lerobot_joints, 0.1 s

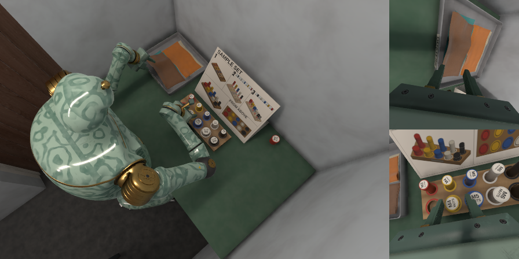R joints 53 18 -78 114 57 -122 -57, 445 -30 90, 57 -1 -82, -2 -100 0, 51. L joints 13 11 11 130 67 -135 135, 445 313 139, 52 -3 -85, 85 -8 52, 45. Torso joints 346. Base. Camera 149 -416 1164, 21 26 -94, 76 -66 -1
{"right_j1.pos": 52.8, "right_j2.pos": 18.1, "right_j3.pos": -77.7, "right_j4.pos": 113.7, "right_j5.pos": 57.3, "right_j6.pos": -122.3, "right_j7.pos": -57.0, "right_grip.pos": 46, "left_j1.pos": 12.6, "left_j2.pos": 11.1, "left_j3.pos": 10.9, "left_j4.pos": 130.1, "left_j5.pos": 67.3, "left_j6.pos": -134.8, "left_j7.pos": 135.4, "left_grip.pos": 41, "t1.pos": 345.5, "forward.pos": 0.0, "left.pos": 0.0, "turn_left.pos": 0.0}

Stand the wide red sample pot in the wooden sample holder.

{"right_j1.pos": 53.0, "right_j2.pos": 23.0, "right_j3.pos": -76.6, "right_j4.pos": 117.8, "right_j5.pos": 58.5, "right_j6.pos": -121.8, "right_j7.pos": -58.1, "right_grip.pos": 46, "left_j1.pos": 12.6, "left_j2.pos": 11.1, "left_j3.pos": 10.9, "left_j4.pos": 130.1, "left_j5.pos": 67.3, "left_j6.pos": -134.9, "left_j7.pos": 135.4, "left_grip.pos": 41, "t1.pos": 345.5, "forward.pos": -0.1, "left.pos": 0.0, "turn_left.pos": 0.0}
